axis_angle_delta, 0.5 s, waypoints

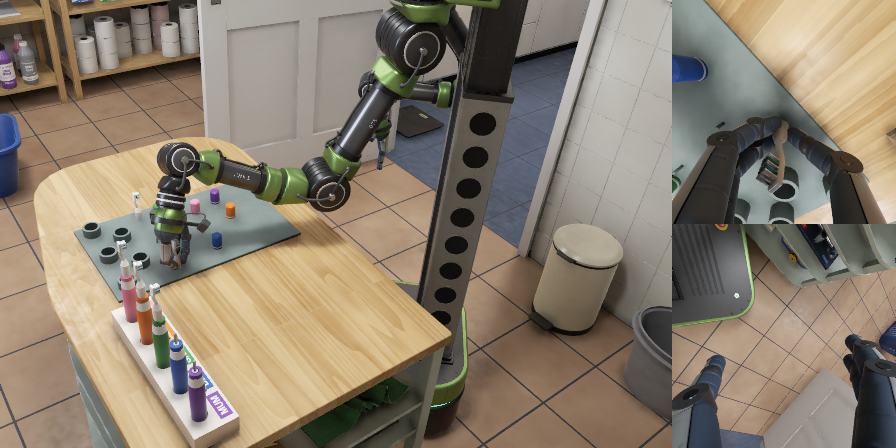R 185 -219 760, 36 0 -93, 93 0 36, 126, tips 0 -75 146, 12 74 147, -12 74 147. L 534 493 853, -1 -7 -100, 9 99 -7, 4, tips 0 10 145, 12 -11 146, -12 -11 146. Base. Camera 103 1579 1806, 6 -80 -59, -99 -12 6

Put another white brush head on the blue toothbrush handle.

right position: 0.0 0.0 0.0; index: 0.0 0.0 0.0; middle: 0.0 0.0 0.0
left position: -0.5 0.8 3.1; gripper: 0.0; thumb: 0.0 -0.7 -0.3; index: 0.0 0.7 -0.3; middle: 0.0 0.6 -0.2
base: 0.0 0.0 0.0
